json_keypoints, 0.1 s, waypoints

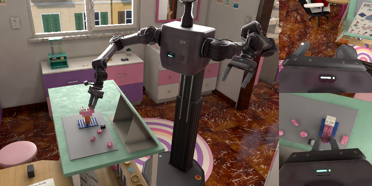R 497 -368 133, 39 -6 -92, -18 -98 -1, 30. L 257 417 467, 56 -11 -82, -34 -94 -10, 110. Base. Camera 1404 782 961, -69 -57 -45, -64 76 2
{"right": {"points": [449.9, -360.5, 242.9, 501.6, -343.0, 133.1, 492.6, -392.4, 132.5]}, "left": {"points": [190.0, 430.2, 565.4, 234.8, 356.2, 459.9, 278.7, 477.8, 473.3]}, "base": [0.0, 0.0, 0.000]}

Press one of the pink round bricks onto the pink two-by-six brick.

{"right": {"points": [451.4, -362.9, 237.4, 501.2, -350.8, 127.1, 494.2, -389.7, 126.8]}, "left": {"points": [191.1, 428.9, 565.3, 235.1, 355.0, 459.3, 280.4, 476.0, 473.5]}, "base": [0.3, 0.3, -0.001]}
